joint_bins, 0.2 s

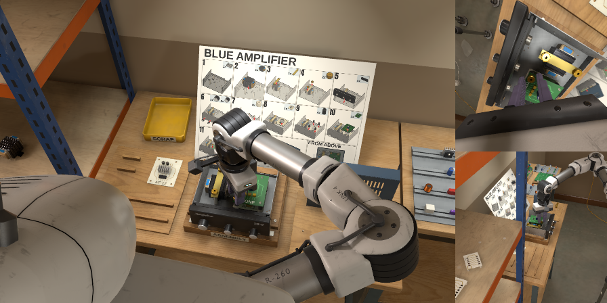R joints 67 105 -97 122 -81 76 104, 646 -45 87, 0 0 -100, 77 63 0, 23. Torso joints 672. Base. Camera 75 -190 961, 61 17 -77, 21 -98 -4

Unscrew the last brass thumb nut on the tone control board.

128 128 128 128 128 128 128 16 128 128 128 128
